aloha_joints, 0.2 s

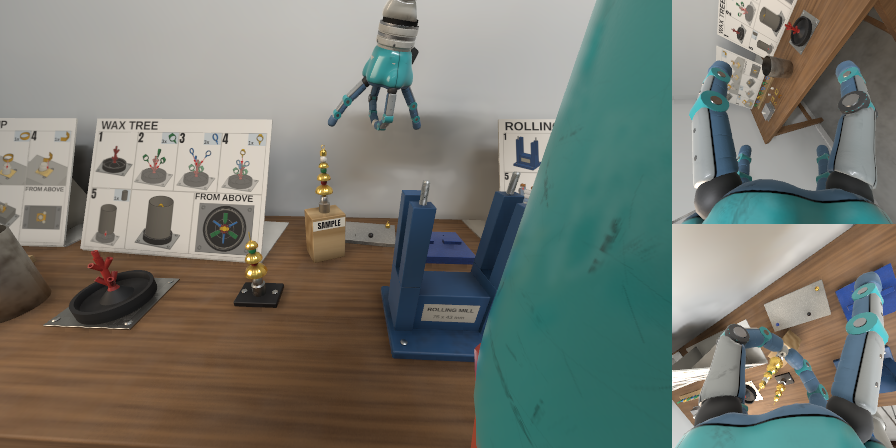R joints 42 115 -43 122 -90 68 73, 374 -517 255, 29 -20 -93, -69 63 -36, 8, tips 0 -11 111, 86 0 116, 0 11 111, -87 0 115. L joints 20 86 0 144 -99 51 -92, 387 241 323, 62 -54 -57, -78 -49 -38, 126, tips 0 73 123, 73 0 123, 0 -73 123, -73 0 123. Torso joints 443. Base. Head -53 26. Camera 132 -73 287, 55 -71 -44, -79 -61 0
[0.348, 1.508, 0.005, 2.509, -1.721, 0.897, -1.597, 1.00, 0.000, 0.073, 0.123, 0.073, 0.000, 0.123, 0.000, -0.073, 0.123, -0.073, 0.000, 0.123, 0.738, 2.005, -0.749, 2.138, -1.571, 1.189, 1.267, 0.06, 0.000, -0.011, 0.111, 0.086, 0.000, 0.116, 0.000, 0.011, 0.111, -0.087, 0.000, 0.115, 0.443, 0.000, 0.000, 0.000, -0.918, 0.455]

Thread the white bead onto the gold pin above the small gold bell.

[0.350, 1.508, 0.003, 2.508, -1.721, 0.897, -1.598, 1.00, 0.000, 0.073, 0.123, 0.073, 0.000, 0.123, 0.000, -0.073, 0.123, -0.073, 0.000, 0.123, 0.804, 1.899, -0.650, 2.191, -1.625, 1.320, 1.498, 0.00, 0.000, -0.008, 0.109, 0.086, 0.000, 0.115, 0.000, 0.007, 0.109, -0.087, 0.000, 0.115, 0.443, 0.000, 0.000, 0.000, -0.918, 0.455]
